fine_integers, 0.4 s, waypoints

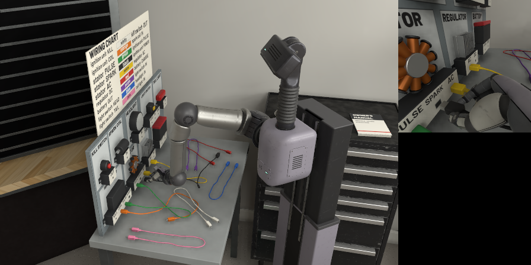R 442 -405 56, 68 -45 -57, -55 -84 0, 6, tips 12 26 105, 13 51 106, 6 37 53, -9 36 46. Base. Camera 836 1043 1122, -35 -80 -49, -91 40 -1
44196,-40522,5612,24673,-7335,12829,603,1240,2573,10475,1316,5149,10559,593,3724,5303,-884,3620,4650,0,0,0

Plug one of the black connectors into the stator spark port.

44992,-41081,5645,24675,-7307,12876,0,1465,4792,9697,1698,3044,9708,586,3721,5338,-880,3585,4724,-10,3,1
